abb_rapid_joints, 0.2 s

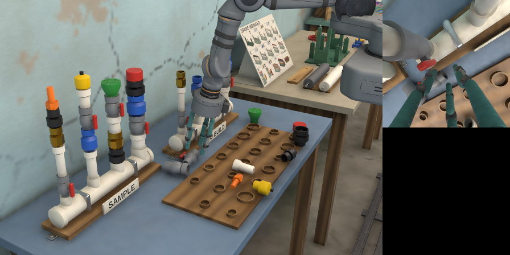R joints 26 -50 79 88 127 -4 71, 605 99 804, 20 4 -98, 15 -99 -1, 50. Torso joints 912. Base. Camera -55 1245 1504, 46 -78 -43, -86 -51 0
MoveAbsJ [26.0,-50.4,78.8,87.7,126.6,-4.0,71.1], vmax, fine, tool0;
g_MoveTo 50.2;
Set_torso [912.2];
Set_base [0.0,0.0,0.0];

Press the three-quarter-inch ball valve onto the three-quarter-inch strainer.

MoveAbsJ [25.9,-50.1,81.4,84.8,126.1,-4.0,71.3], vmax, fine, tool0;
Set_base [0.0,0.1,0.0];
